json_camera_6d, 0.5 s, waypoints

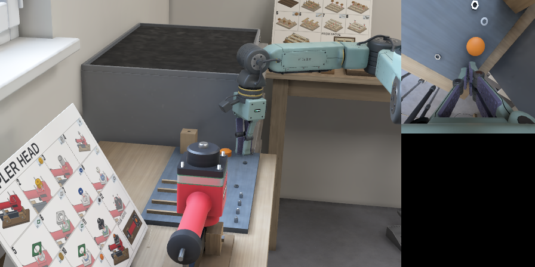R 119 39 1681, -6 93 36, -44 -35 83, 2. Base. Camera 628, 3 -94 -34
{"arm": {"position": [0.119, 0.039, 1.681], "rotation": [-0.897, 0.107, -0.429, -0.438, -0.345, 0.830], "gripper": 0.002}, "base": [0.000, 0.000, 0.000]}

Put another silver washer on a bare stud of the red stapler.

{"arm": {"position": [0.134, 0.039, 1.689], "rotation": [-0.996, -0.011, -0.093, -0.081, -0.398, 0.914], "gripper": 0.006}, "base": [0.000, 0.000, 0.000]}
